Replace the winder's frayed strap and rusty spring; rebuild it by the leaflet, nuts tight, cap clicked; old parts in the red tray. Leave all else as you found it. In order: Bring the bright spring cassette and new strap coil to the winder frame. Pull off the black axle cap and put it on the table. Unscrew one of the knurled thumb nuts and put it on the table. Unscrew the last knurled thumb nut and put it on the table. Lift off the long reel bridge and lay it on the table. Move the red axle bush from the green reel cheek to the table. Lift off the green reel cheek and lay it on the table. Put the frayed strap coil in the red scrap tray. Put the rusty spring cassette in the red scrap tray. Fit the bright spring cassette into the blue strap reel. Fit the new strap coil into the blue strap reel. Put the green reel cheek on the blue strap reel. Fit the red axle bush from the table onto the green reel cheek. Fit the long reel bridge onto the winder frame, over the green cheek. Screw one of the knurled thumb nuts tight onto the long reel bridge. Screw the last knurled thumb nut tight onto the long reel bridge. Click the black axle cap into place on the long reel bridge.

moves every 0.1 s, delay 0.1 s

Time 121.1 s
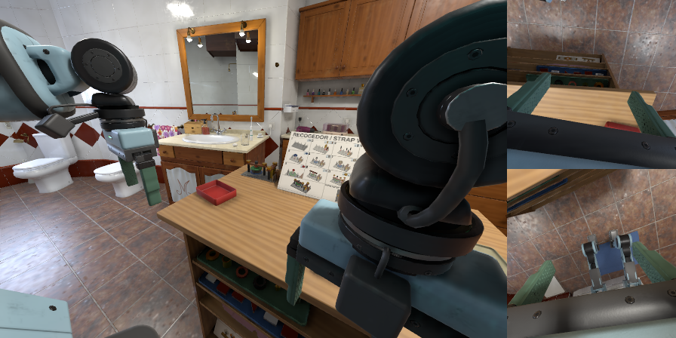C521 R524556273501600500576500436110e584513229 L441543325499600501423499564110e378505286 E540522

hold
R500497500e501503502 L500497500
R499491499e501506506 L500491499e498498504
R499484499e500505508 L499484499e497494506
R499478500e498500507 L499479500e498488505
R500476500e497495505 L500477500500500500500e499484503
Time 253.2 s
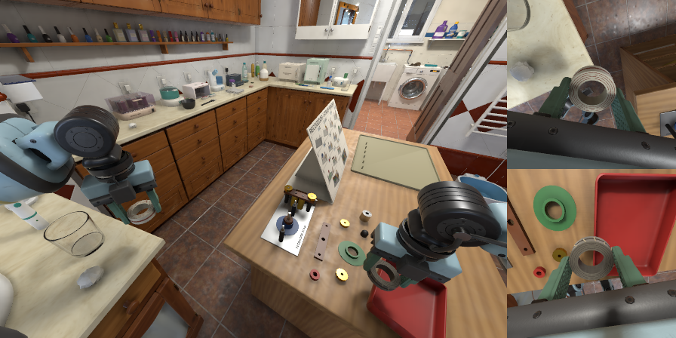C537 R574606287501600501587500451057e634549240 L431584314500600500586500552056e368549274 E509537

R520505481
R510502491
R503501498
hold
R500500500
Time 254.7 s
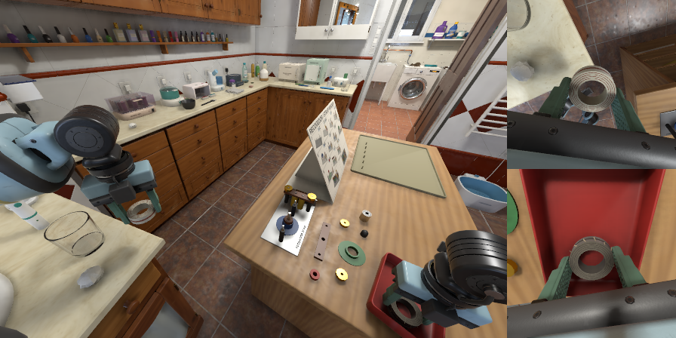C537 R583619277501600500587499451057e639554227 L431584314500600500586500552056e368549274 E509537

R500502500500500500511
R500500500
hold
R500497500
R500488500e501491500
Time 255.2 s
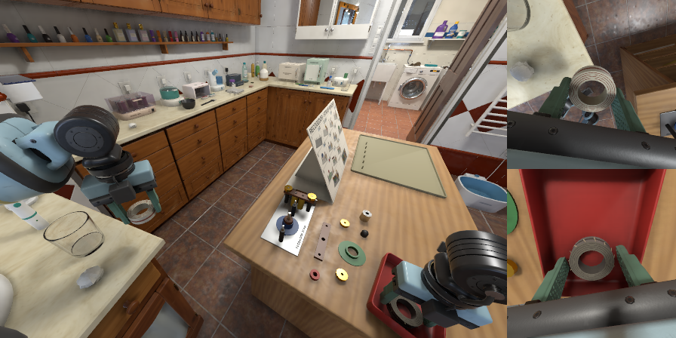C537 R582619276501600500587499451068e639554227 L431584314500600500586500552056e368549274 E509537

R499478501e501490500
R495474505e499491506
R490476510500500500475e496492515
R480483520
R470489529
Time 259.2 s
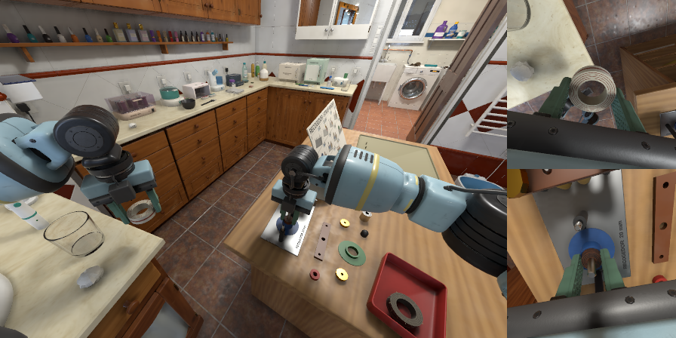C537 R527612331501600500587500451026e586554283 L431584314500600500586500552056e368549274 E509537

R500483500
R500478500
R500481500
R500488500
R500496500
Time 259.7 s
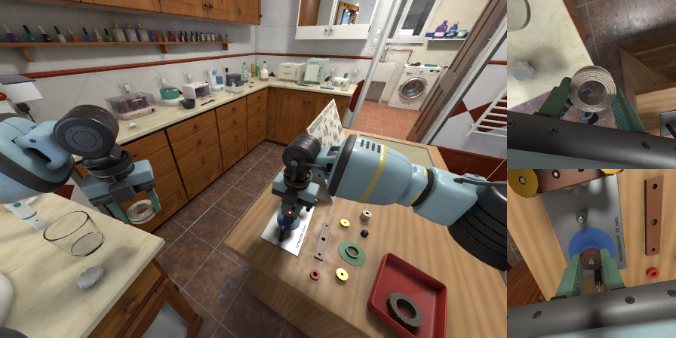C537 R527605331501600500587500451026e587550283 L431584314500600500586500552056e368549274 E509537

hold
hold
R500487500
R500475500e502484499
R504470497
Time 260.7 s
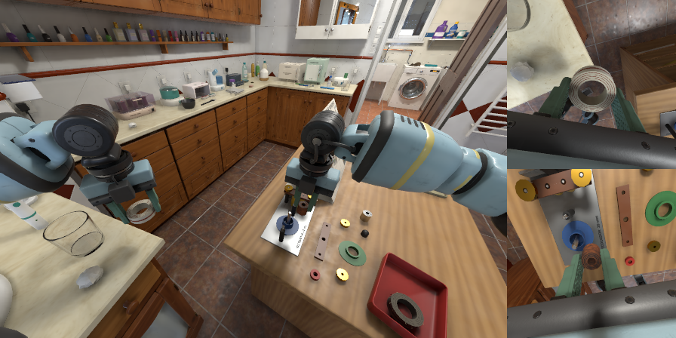C537 R536591325501600501587500451026e597542279 L431584314501600500586500552056e368549274 E509537

R545510470
R546510469
R546511469e541503461
R546511470
R546510470
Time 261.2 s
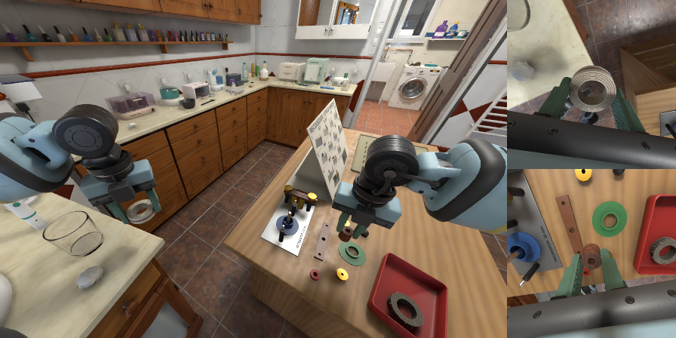C537 R563597306501600501587500451026e624546256 L431584314500600500586500552056e368549274 E509537

R545510470
R545510470
R544510471
R536508477
R525505484
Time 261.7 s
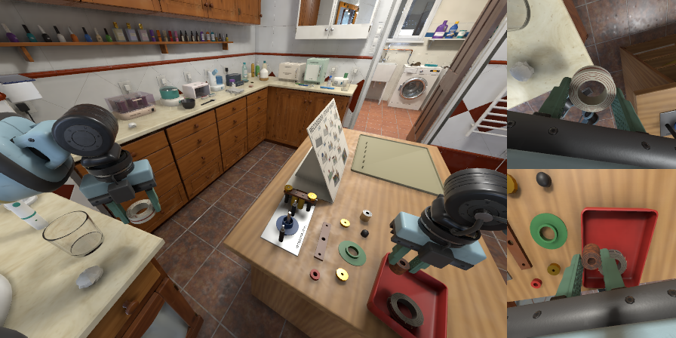C537 R588603290501600501587500451026e638549230 L430584314500600500586500552056e368549274 E509537

R512502492
R503501498
hold
hold
R500509499
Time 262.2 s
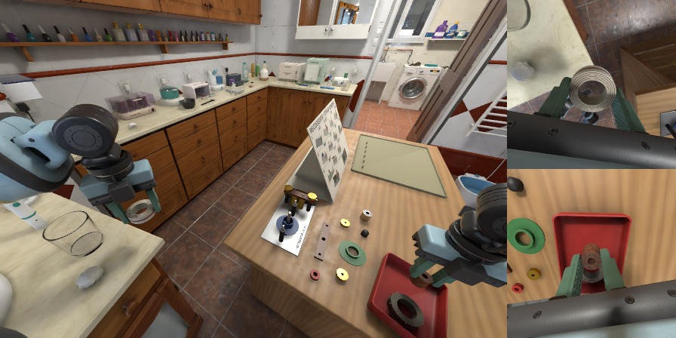C537 R592604287501600500587499451026e639549227 L431584314500600500586500552056e368549274 E509537

R499518498
R499523499e500503500
R499523500
R500518501
R500512500
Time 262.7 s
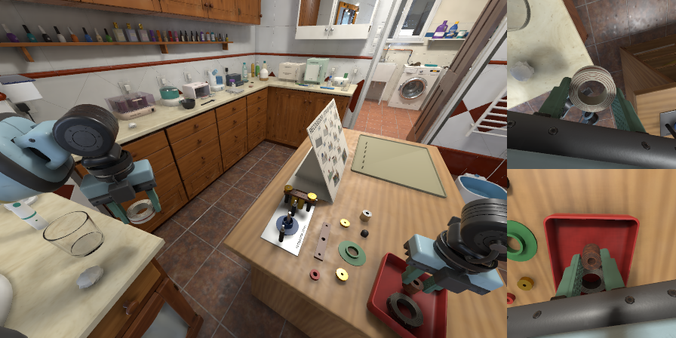C537 R592613286501600500587499451026e639551227 L431584314500600500586500552056e368549274 E509537

R500506500
hold
hold
R500502499500500501511
R500500499
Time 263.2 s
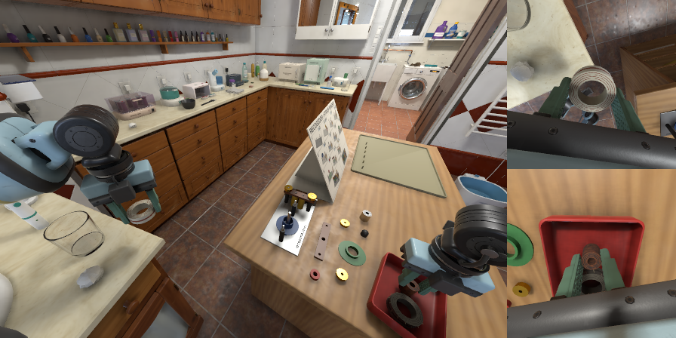C537 R592616287501600500587499451026e639552227 L431584314500600500586500552056e368549274 E509537

hold
R500497500
R500490501
R500482503500500500506
R500480510
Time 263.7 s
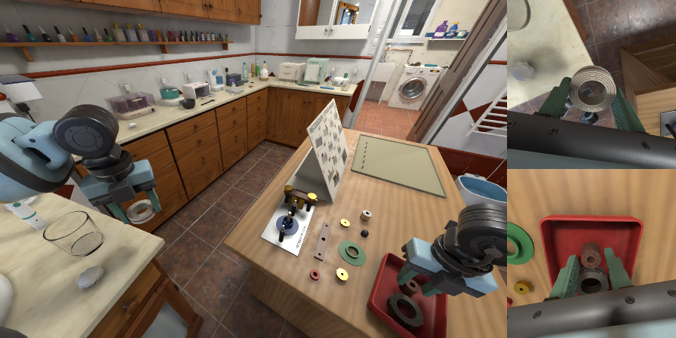C537 R592614286500600500587500451037e639551227 L431584314500600500586500552056e368549274 E509537

R500484519
R501490532
R502493543
R502495548e485497535
R502495548e482496536
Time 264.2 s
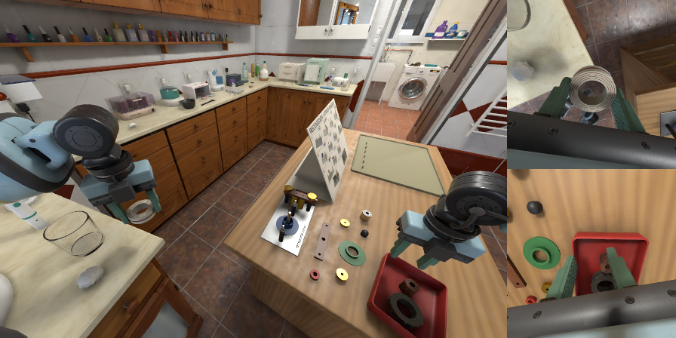C537 R593606300500600500587500451043e636550237 L431584314500600500586500552056e368549274 E509537

R501495548e480497535
R501495549
R502495549
R502496546
R502497536
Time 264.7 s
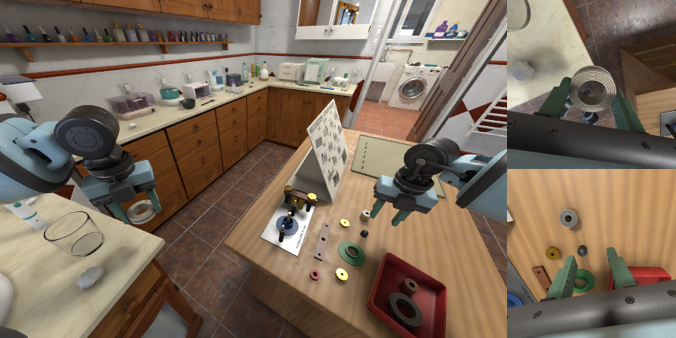C537 R594604327500600500587500451043e624549257 L431584314500600500586500552056e368549274 E509537

R502498525
R501498513
hold
hold
hold
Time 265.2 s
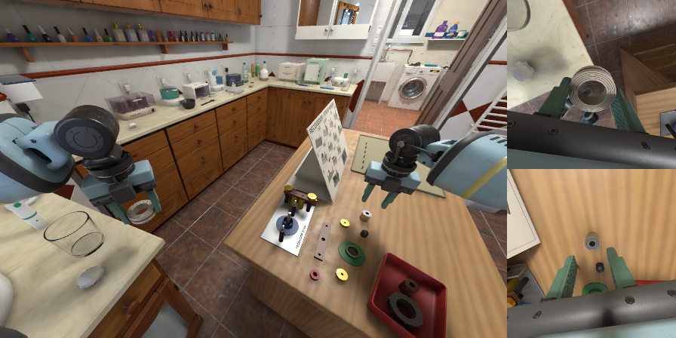C537 R594602339500600500587500451043e616548266 L431584314500600500586500552056e368549274 E509537

R501509500
R501518500
R501525500
R501528500
R501524499
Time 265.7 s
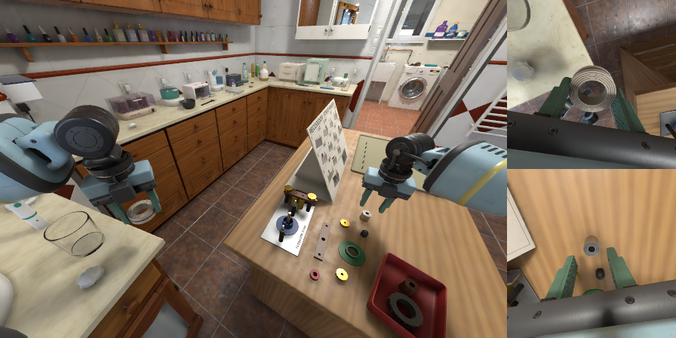C537 R595609339500600500587500451043e616551265 L431584314500600500586500552056e368549274 E509537

R500515500
R500507500
hold
hold
R500500500500500500477
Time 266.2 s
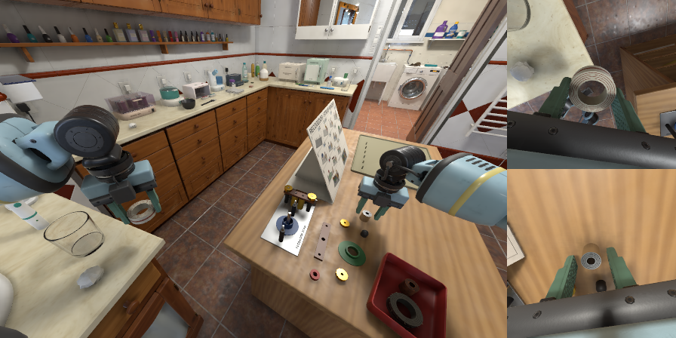C537 R595617339500600500587500451043e615555265 L431584314500600500586500552056e368549274 E509537

hold
hold
hold
hold
hold
R499489500500500500491
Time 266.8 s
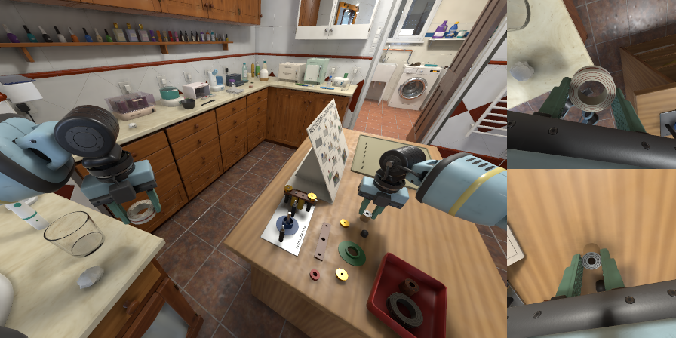C537 R595617339500600500587500451026e615555265 L431584314500600500586500552056e368549274 E509537

R497479499
R489476498
R478480497
R465483497
R455485495e490491509
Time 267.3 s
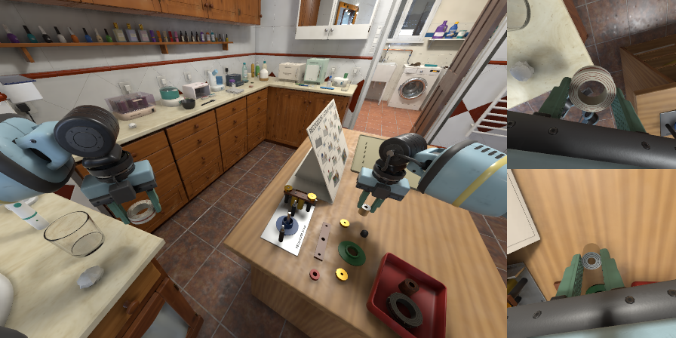C537 R588607338500600500587500451025e615551266 L431584314500600500586500552056e368549274 E509537

R451486494e486491513
R450486493e484493513
R450487493
R450486494
R450487494
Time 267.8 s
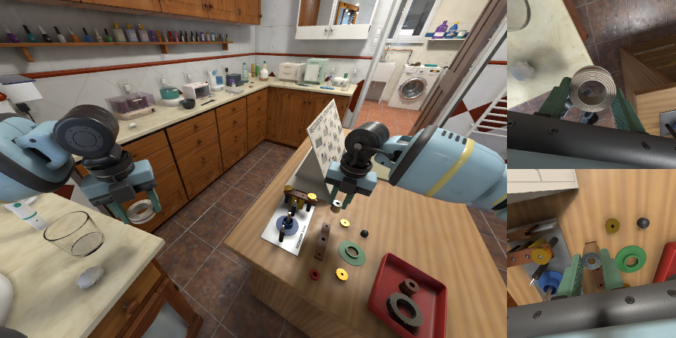C537 R560599335500600500587500451025e607547272 L431584314500600500586500552056e368549274 E509537

R450486494
R450486493
R452487493
R461492495
R471497497
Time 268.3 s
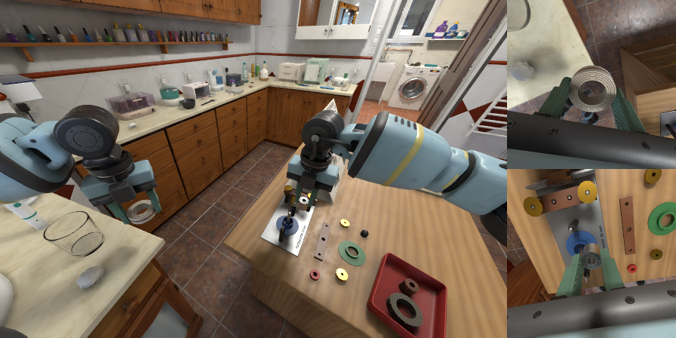C537 R534592331500600500587500451025e592544281 L431584314500600500586500552056e368549274 E509537

R483505498
R493512499
R499510500
hold
R500500500
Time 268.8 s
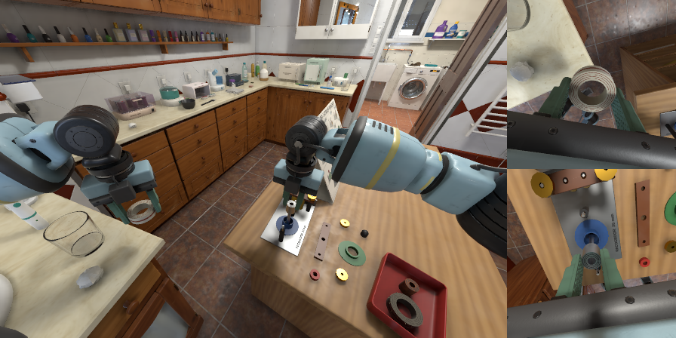C537 R527595331500600501587500451025e587545283 L431584314500600500586500552056e368549274 E509537

hold
hold
R500502500
R500505500
R500506500
R500505500
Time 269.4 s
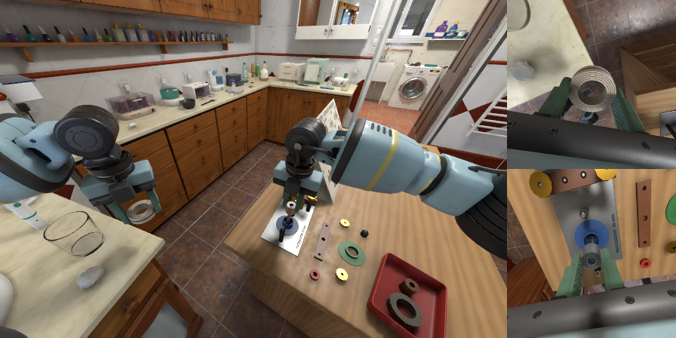C537 R527596331500600500587500451025e587546283 L431584314500600500586500552056e368549274 E509537

R500505500
R500505500
R500505500
R500505500
R500505500
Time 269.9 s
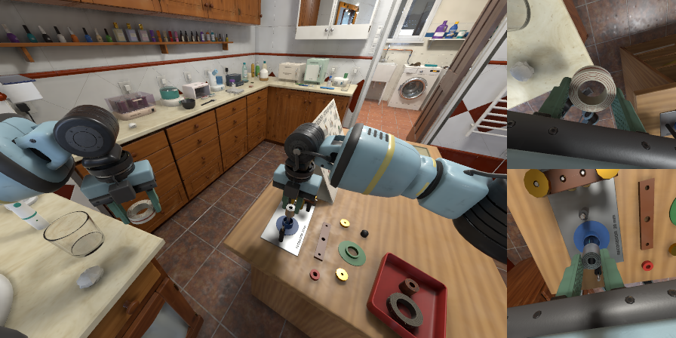C537 R527599331500600500587500451025e587547283 L431584314500600500586500552056e368549274 E509537

R500505500
R500505500
R500505500
R500505500
R500505500
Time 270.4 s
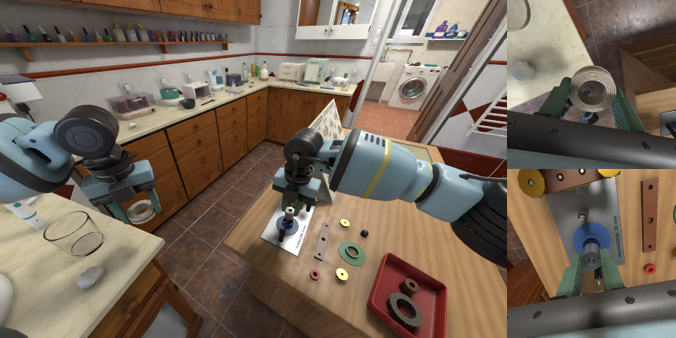C537 R527602331500600500587500451025e587549283 L431584314500600500586500552056e368549274 E509537

R500505500
R500505500
R500506500
R500506500
R500505500
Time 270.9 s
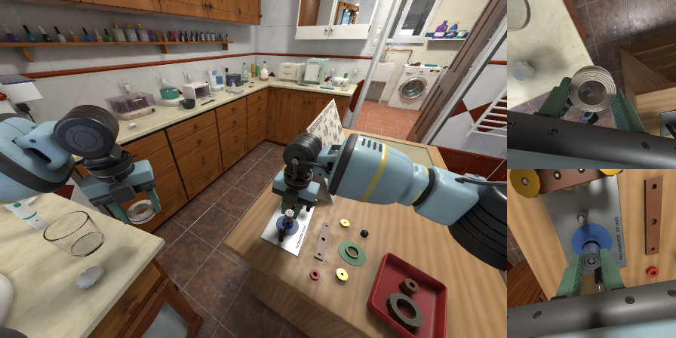C537 R527605331500600500587500451025e587550283 L431584314500600500586500552056e368549274 E509537

R500505500
R500505500
R500505500
R500505500
R500505500
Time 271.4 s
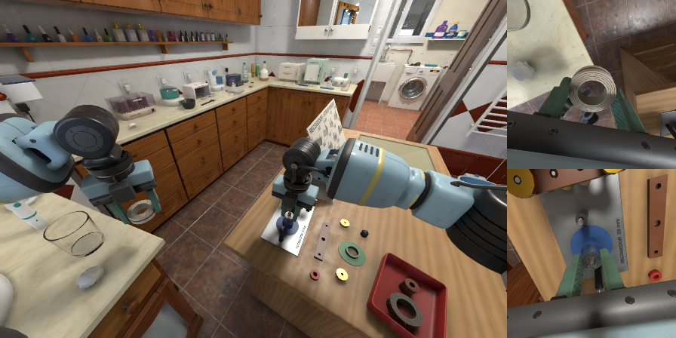C537 R527608331500600500587500451025e587552283 L431584314500600500586500552056e368549274 E509537

R500505500
R500505500
R500505500
R500505500
R500505500
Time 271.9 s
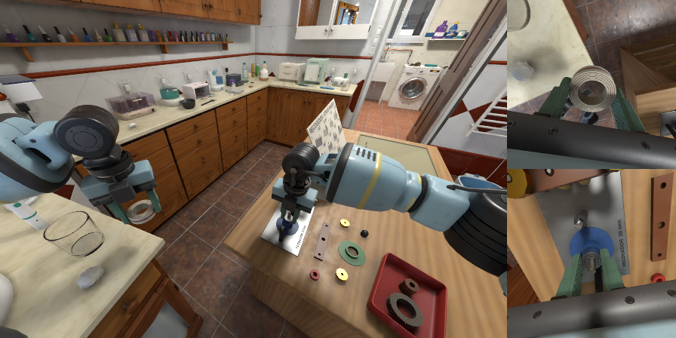C537 R527611331500600500587500451025e587553283 L431584314500600500586500552056e368549274 E509537

R500505500
R500504500
R500504500
R500500500
hold
hold
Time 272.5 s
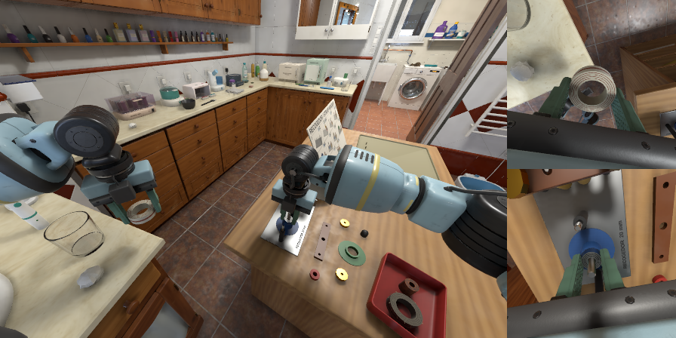C537 R527612331500600500587500451025e587554283 L431584314500600500586500552056e368549274 E509537

hold
hold
R500500500500500500513
hold
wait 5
R500491500 L509501501500495500500
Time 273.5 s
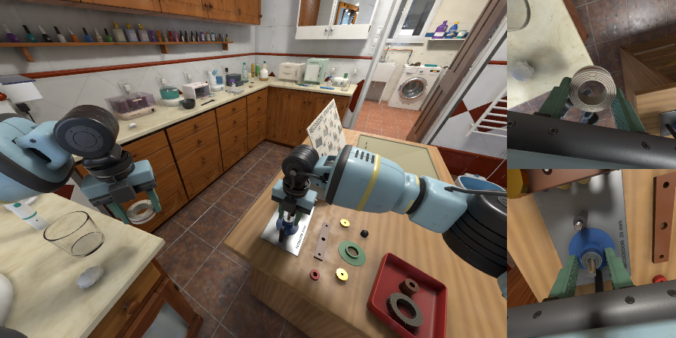C537 R527612331500600500587500451038e587554283 L431584314500600500586500552056e368549274 E509537

R500479500 L521503503500487500500
R502470500 L535505506500478500500
R504466498 L547507508500471500500
R513471492 L553508509500467500500
R524482485 L554508509500466500500e541502532
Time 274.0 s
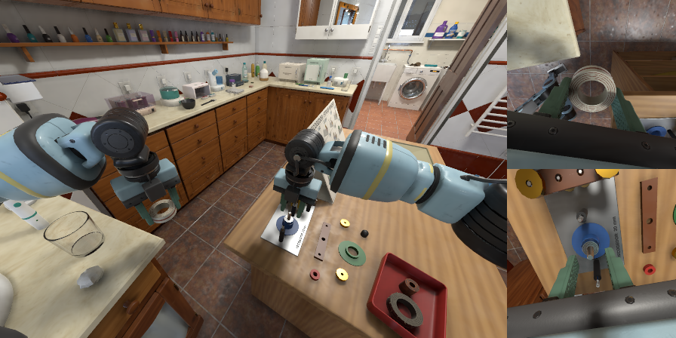C537 R528600330500600501587500451038e588548283 L445586317500600500565500576056e378550285 E509537

R534490478 L555507509500466500500e543500529
R541492473 L555507509500466500500
R544493472 L554508509500466500500
R545493472 L553508508500466499500
R545493471 L553508509500466499500
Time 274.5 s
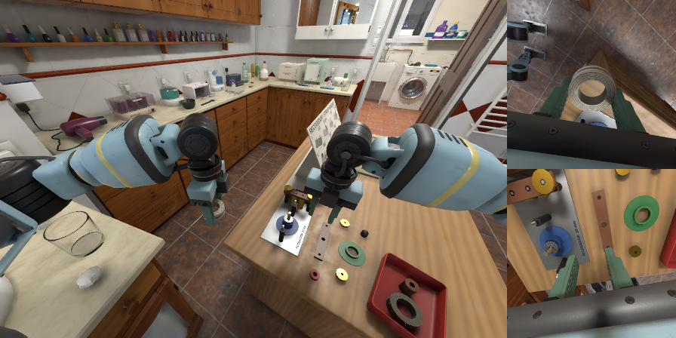C537 R547593318500600501587501451038e608546272 L475591322500600500506500600056e404552301 E509537

R544493471 L553508509500466500500
R544493471e534495461 L553507509501467500500e550500508
R545493472 L554507509501467500500e551498504
R545493472 L553507509500466500500e554498501
R544494472 L553508509500466499500
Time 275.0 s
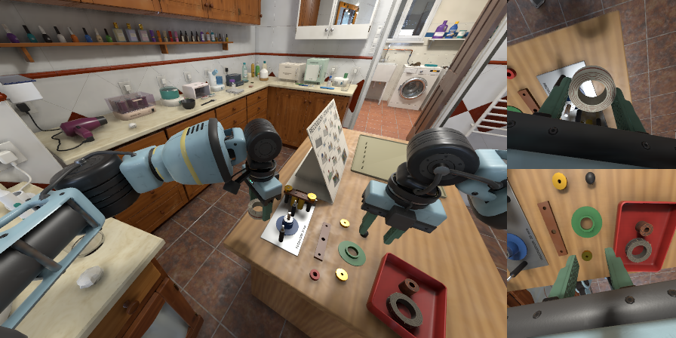C537 R571590302500600501587501451038e628544251 L505595328500600500445500583056e432553306 E509537

R537494476 L545506508501472499500
R527495482 L533504506501479500500
R515497490 L518503504501487500500
hold
R500500500
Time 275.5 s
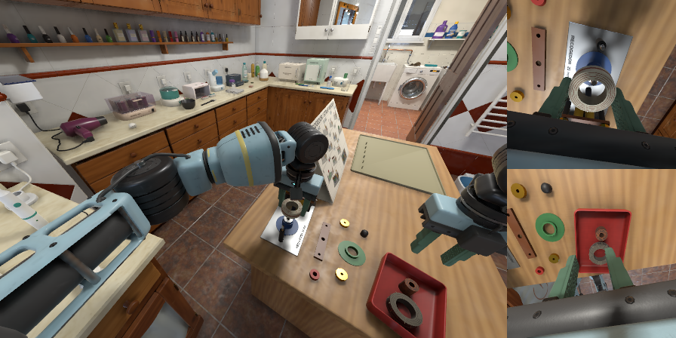C537 R589587290500600501587500451038e637544233 L526598331500600500413499549056e455553304 E509537

hold
hold
L500504501
L498511503
L498517504
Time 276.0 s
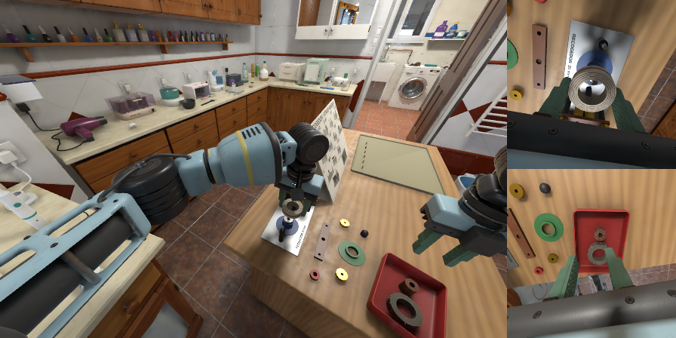C537 R589587290500600500587500451038e637544233 L526599331500600501413500549056e455553304 E509537

L498521503
L499521501
L500519500
L500512500
hold
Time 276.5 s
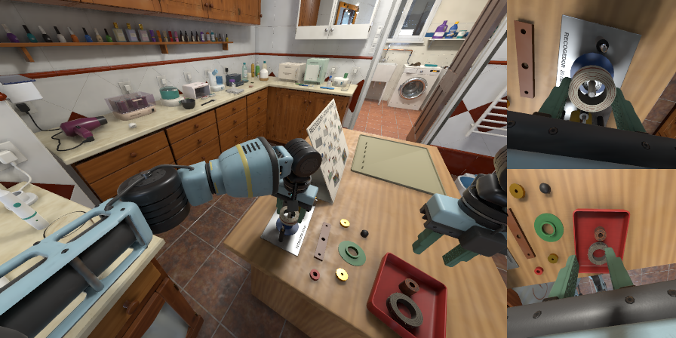C537 R589587290500600500587500451038e637544233 L525609333500600501413500549056e454559303 E509537

hold
hold
L500501500
L500502499
L500503499
L500504500
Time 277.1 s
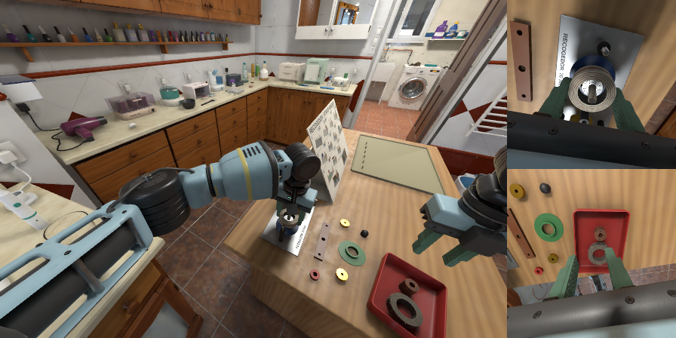C537 R589587290500600500587500451038e637544233 L525611332500600501413500549056e454560303 E509537

L500505500
L500505500
L500505500
L500505500
L500505500
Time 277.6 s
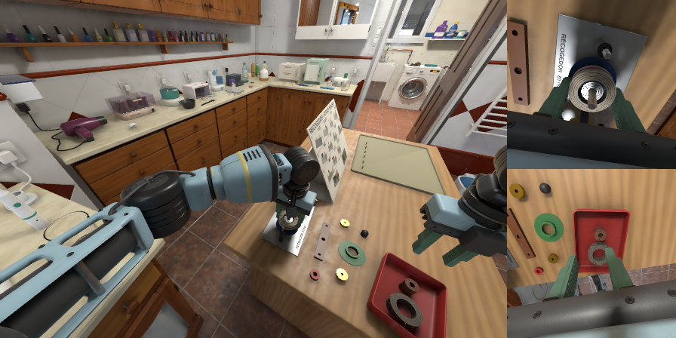C537 R589587290500600500587500451038e637544233 L525614332500600501413500549056e454561303 E509537

L500506500
L500506500
L500505500
L500504500
L500505500
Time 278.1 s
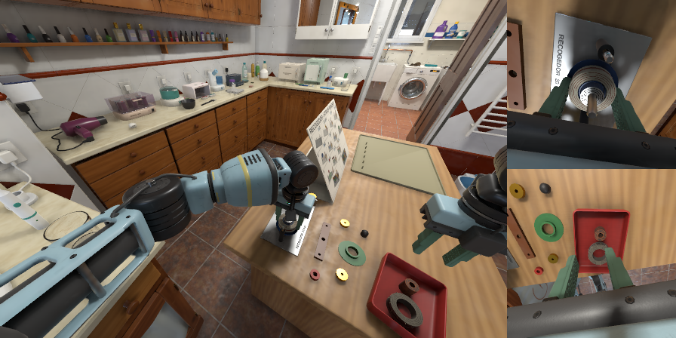C537 R589587290500600500587500451038e637544233 L525617332500600501413500549056e454563302 E509537

hold
L500500500
hold
hold
hold
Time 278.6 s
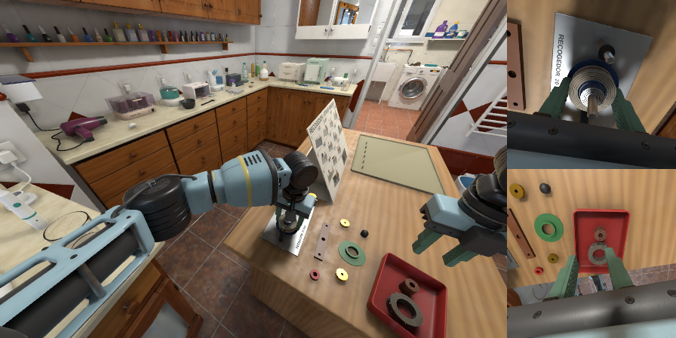C537 R589587290500600500587500451038e637544233 L525617332500600501413500549056e454563302 E509537

hold
L500500500500500500513
hold
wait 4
L500498500
L500488500
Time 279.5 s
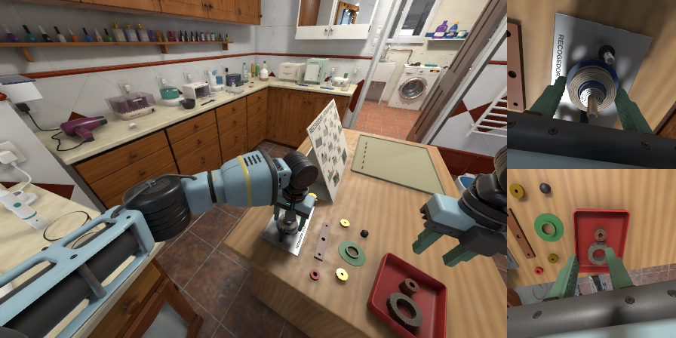C537 R589587290500600500587500451038e637544233 L525617332500600501413500549069e454563302 E509537

L500476500
L500464501
R499501501500500500513 L498457500
R494507506 L491463498
R488516512 L480477496e479488506
